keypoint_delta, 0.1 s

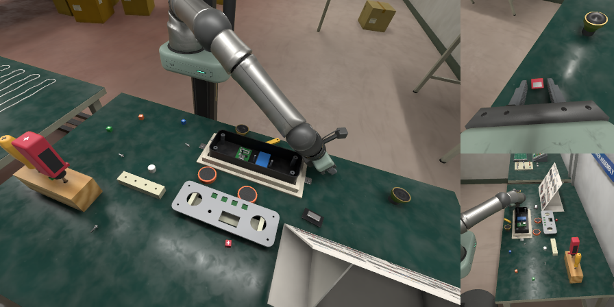R 369 542 435, 69 71 14, 20 0 -98, 42. Base. Camera 550, 5 76 65, 100 -6 0

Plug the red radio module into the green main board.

R500500500508500461492500539 B500500500
